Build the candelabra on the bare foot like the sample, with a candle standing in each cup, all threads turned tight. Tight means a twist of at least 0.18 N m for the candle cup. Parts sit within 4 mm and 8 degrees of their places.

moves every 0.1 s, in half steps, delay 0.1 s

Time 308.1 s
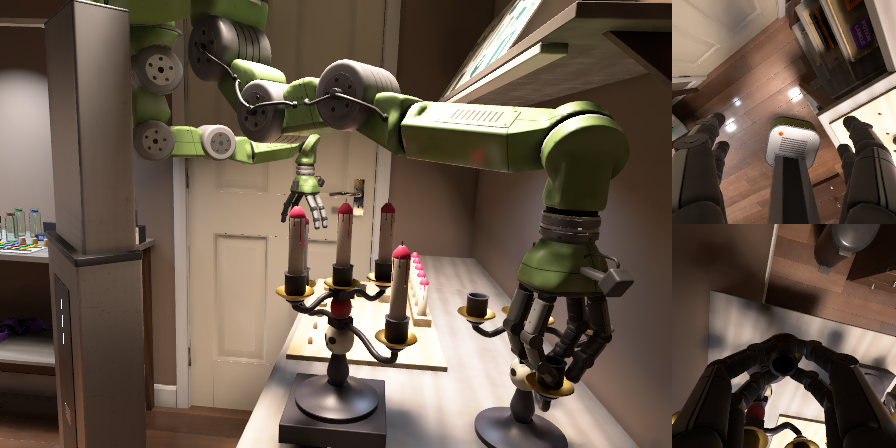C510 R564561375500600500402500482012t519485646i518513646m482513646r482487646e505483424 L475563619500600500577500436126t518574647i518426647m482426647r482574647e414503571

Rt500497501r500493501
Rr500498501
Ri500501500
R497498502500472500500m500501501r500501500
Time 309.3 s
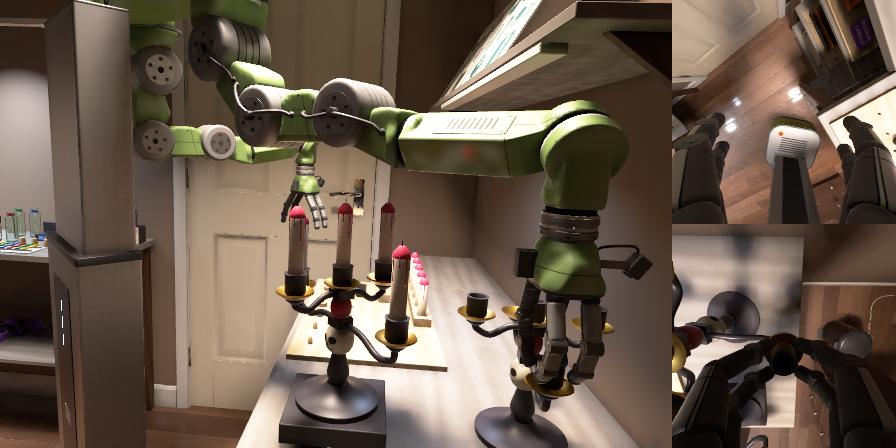C510 R564560375500600500506499400022t519481647i518519646m482519647r482480647e504489425 L475563619500600500577500436126t518574647i518426647m482426647r482574647e414503571

R497498499500374500500
R497498502500374500500
R497496502500372500500
R497498502500372500500
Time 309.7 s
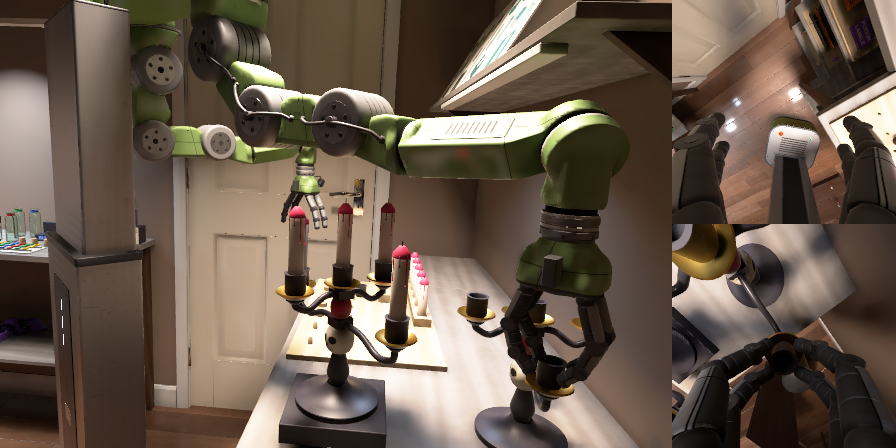C510 R564560375500600500582500442022t519481647i518519646m482519647r482480647e504492425 L475563619500600500577500436126t518574647i518426647m482426647r482574647e414503571

R497498499500372500500
R497498499500372500500
R496496501500374500500
R496496501499374498500
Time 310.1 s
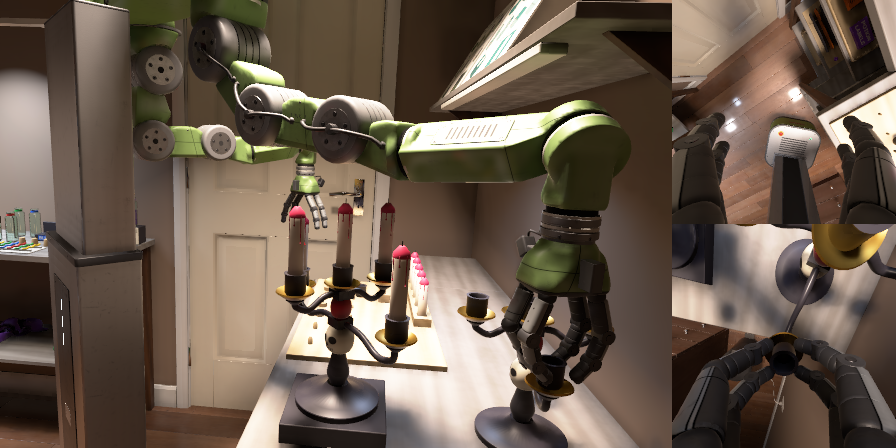C510 R564561375500600500596500528022t519481647i518519646m482519647r482480647e504495424 L475563619500600500577500436126t518574647i518426647m482426647r482574647e414503571

R497498502499372498500
R497498502498372501500
R498496501498372501500
R497496499500372500500
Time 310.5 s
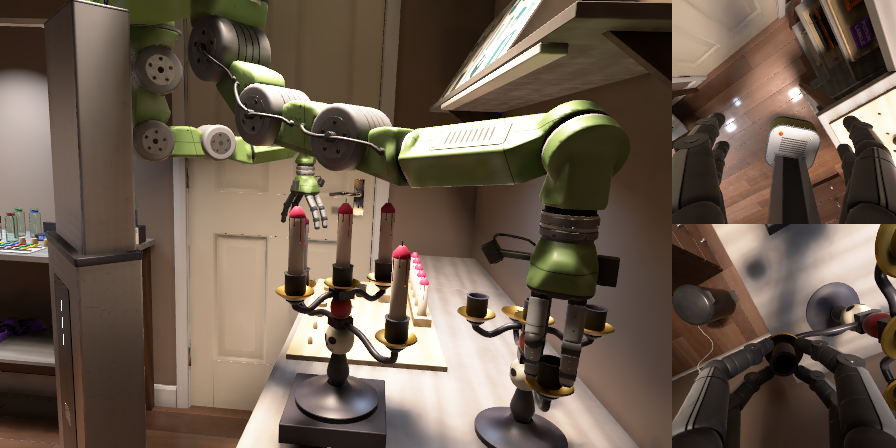C510 R563560376500600500548500588022t519481647i518519646m482519647r482480647e504497425 L475563619500600500577500436126t518574647i518426647m482426647r482574647e414503571

R496498501500372500500
R497498502500374500500
R498496501499374498500
R497496499499374498500t500505500i500496500m500494500r500506500
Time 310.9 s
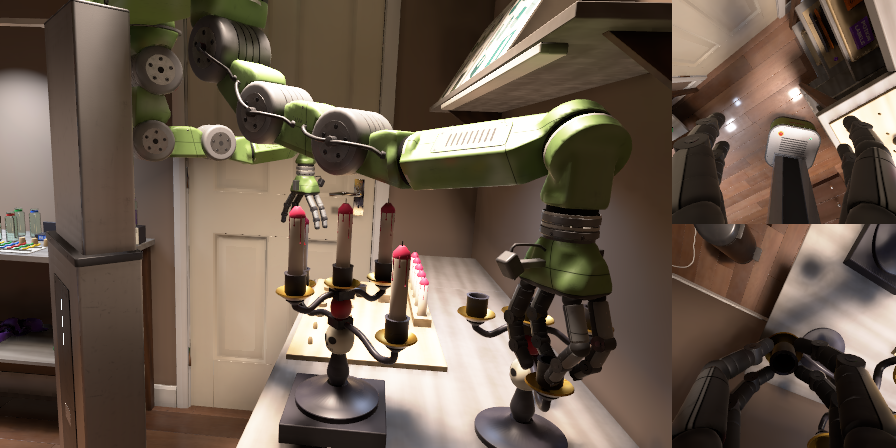C510 R564560376500600500452500588022t519481647i518519646m482519647r482480647e504499425 L475563619500600500577500436126t518574647i518426647m482426647r482574647e414503571

R496498501500372500500
R497496499500398500500t500505500i500496500m500494500
R497498502500446500500t500505500i500495500m500494500r500506500
Rt500505500m500494500r500506500
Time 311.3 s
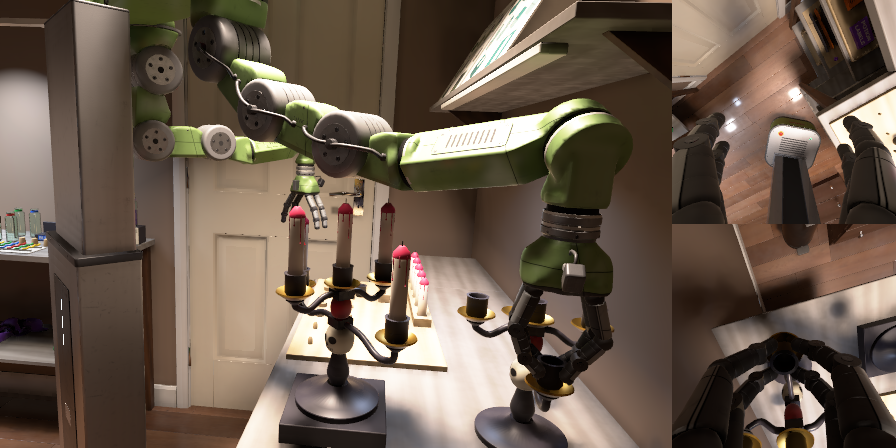C510 R564560375500600500404500529012t519487647i518515646m482514647r482486647e504500424 L475563619500600500577500436126t518574647i518426647m482426647r482574647e414503571

Rt500505500i500495500m500494500r500506500
R496498501500528500500t500500499i500495500m500498499r500506499
R496498501500574500500t500499499i500495500r500506499
R496498501500612500500i500494499
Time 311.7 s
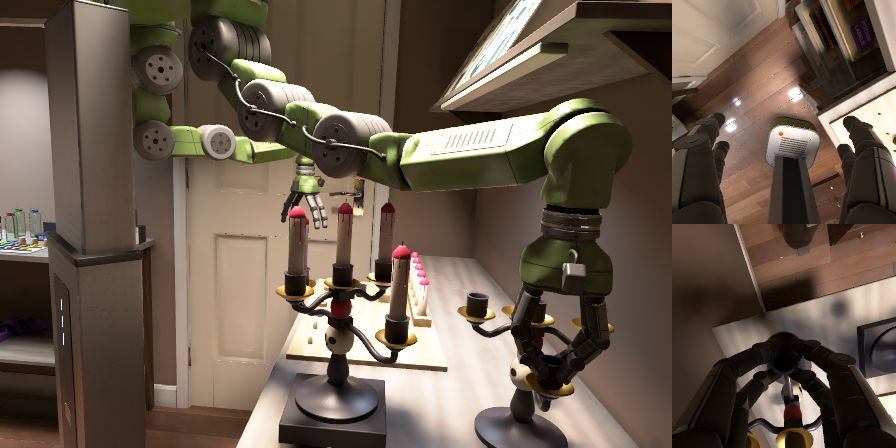C510 R564560376500600500405500533007t519489647i518512647m482511648r482490647e504500425 L475563619500600500577500436126t518574647i518426647m482426647r482574647e414503571

R497498499500626500500i500494499r500505499
R497498499500628500500t500502500i500497499m500497499
R497498499500628500500t500505498i500492497m500491497r500509496
R497498502500628500500t500508496i500487493m500486494r500513493
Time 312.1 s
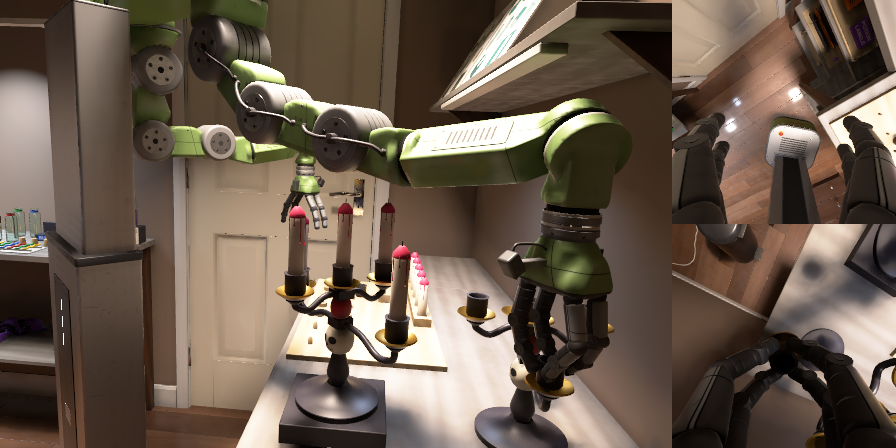C510 R564560375500600500471500596006t519488647i518510648m482511647r482492648e504498424 L475563619500600500577500436126t518574647i518426647m482426647r482574647e414503571

R497498502500626500500t500509496i500485493m500485494r500515493
R496498501500626500500r500515493
R496496501499628498500
R496496501499628498500
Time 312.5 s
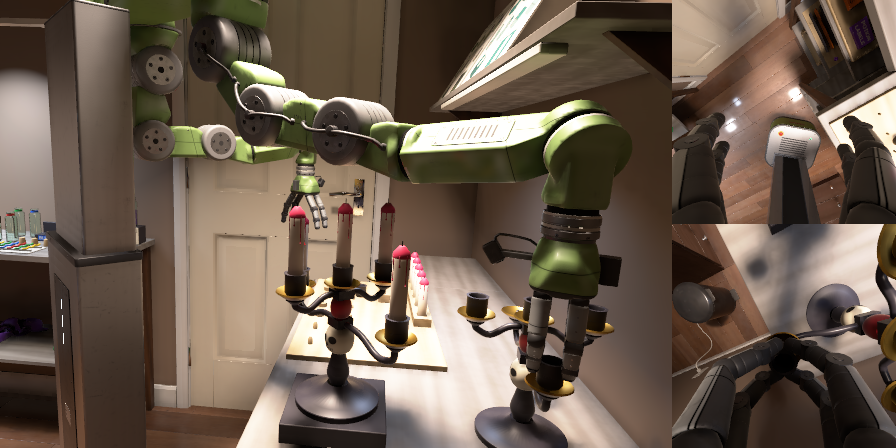C510 R564560376500600500556500583000t519492645i518508646m482507646r482493647e504495425 L476563619500600500577500436126t518574647i518426647m482426647r482574647e414503571

R496496501502628499500
R496496501502628499500
R496496501502628499500
R496496501500626500500
